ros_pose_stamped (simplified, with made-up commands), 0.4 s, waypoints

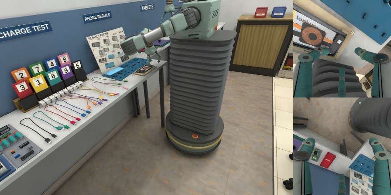R 377 -246 1083, 0 0 -100, 0 100 0, 142, tips 0 -82 147, 71 41 147, -71 41 147. L 349 124 842, 0 -25 -97, 87 -48 13, 74, tips 0 45 147, 39 -23 147, -39 -23 147. Base. Camera -327 1200 1310, 49 -68 -54, -84 -54 -8
right_pose: {position: {x: 0.3770, y: -0.2461, z: 1.0833}, orientation: {x: 0.001, y: -1.000, z: -0.002, w: 0.001}}
right_gripper: {position: 0.1421}
right_thumb: {thumb_x: 0.0000, thumb_y: -0.0819, thumb_z: 0.1466}
right_index: {index_x: 0.0708, index_y: 0.0407, index_z: 0.1467}
right_middle: {middle_x: -0.0711, middle_y: 0.0407, middle_z: 0.1466}
left_pose: {position: {x: 0.3494, y: 0.1240, z: 0.8421}, orientation: {x: 0.858, y: 0.497, z: -0.063, w: 0.112}}
left_gripper: {position: 0.0738}
left_thumb: {thumb_x: 0.0000, thumb_y: 0.0449, thumb_z: 0.1466}
left_index: {index_x: 0.0389, index_y: -0.0229, index_z: 0.1468}
left_middle: {middle_x: -0.0385, middle_y: -0.0226, middle_z: 0.1465}
base: {forward: 0.0000, left: 0.0000, turn_left: 0.000}

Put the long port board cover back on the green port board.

right_pose: {position: {x: 0.3770, y: -0.2463, z: 1.0832}, orientation: {x: 0.001, y: -1.000, z: -0.002, w: 0.001}}
right_thumb: {thumb_x: 0.0000, thumb_y: -0.0816, thumb_z: 0.1467}
right_index: {index_x: 0.0706, index_y: 0.0408, index_z: 0.1468}
right_middle: {middle_x: -0.0709, middle_y: 0.0408, middle_z: 0.1467}
left_pose: {position: {x: 0.3494, y: 0.1220, z: 0.8420}, orientation: {x: 0.858, y: 0.497, z: -0.064, w: 0.112}}
left_gripper: {position: 0.0740}
left_thumb: {thumb_x: 0.0000, thumb_y: 0.0455, thumb_z: 0.1466}
left_index: {index_x: 0.0395, index_y: -0.0222, index_z: 0.1468}
left_middle: {middle_x: -0.0388, middle_y: -0.0228, middle_z: 0.1465}
base: {forward: -0.0001, left: 0.0000, turn_left: 0.000}
